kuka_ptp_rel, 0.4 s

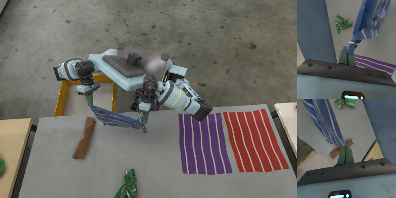R joints 150 38 -59 111 93 -107 -14, 467 -153 1180, 59 15 -79, 81 -7 59, 2. L joints 157 37 -66 109 92 -114 -19, 464 177 1190, 61 6 -79, -79 2 -61, 2. Torso joints 298. Base. Camera 707 327 2000, -41 -20 -89, -34 94 -5

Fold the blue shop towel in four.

R: PTP_REL {A1 1.22, A2 -0.86, A3 -0.62, A4 -0.19, A5 0.04, A6 -2.00, A7 -0.05}
R: GRIP(0.0)
L: PTP_REL {A1 0.41, A2 -0.09, A3 -1.14, A4 1.02, A5 0.55, A6 -0.64, A7 1.15}
L: GRIP(0.0)
